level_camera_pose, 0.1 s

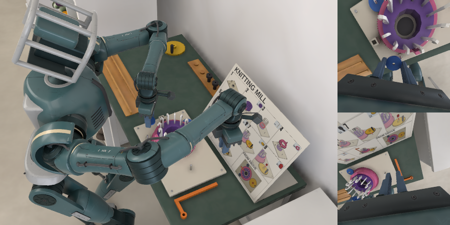R 175 921 678, 0 100 0, 29 0 -96, 14. L -76 1041 895, 1 100 1, -21 1 -98, 40. Base. Camera 1143, 0 74 67, 100 0 0
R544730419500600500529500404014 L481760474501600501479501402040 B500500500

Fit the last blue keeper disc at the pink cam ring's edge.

L479764468500600500491500400030
